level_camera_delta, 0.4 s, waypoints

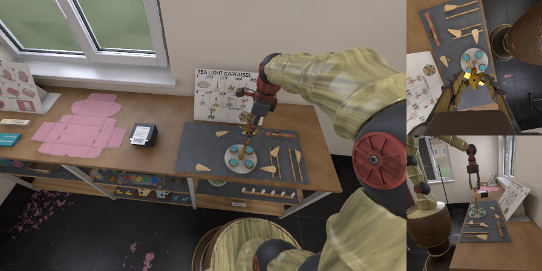R 200 583 442, -1 100 0, -31 0 -95, 54. Base. Camera 865, 0 82 57, 100 0 0

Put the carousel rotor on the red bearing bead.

R500536500500500500491 B500500500
